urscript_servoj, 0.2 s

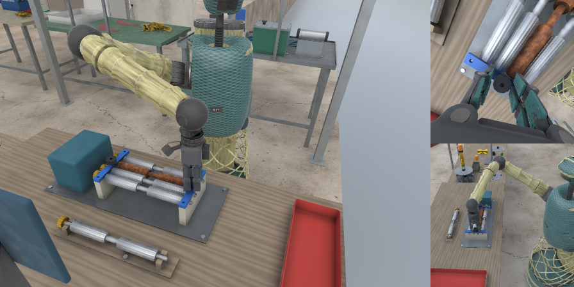R joints 125 28 60 95 -60 -78 -33, 764 -68 117, 0 0 -100, -100 3 0, 41. Torso joints 452. Base. Camera 1387 -12 703, -81 1 -58, -1 100 4
servoj([2.1862, 0.4884, 1.0481, 1.6545, -1.0413, -1.3545, -0.5753])
rq_move(161)
set_torso([0.452])
set_base([0.000, 0.000, 0.0000])

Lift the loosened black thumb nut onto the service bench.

servoj([2.2297, 0.4626, 0.9802, 1.6518, -0.9893, -1.3149, -0.1369])
set_base([0.000, 0.000, 0.0003])
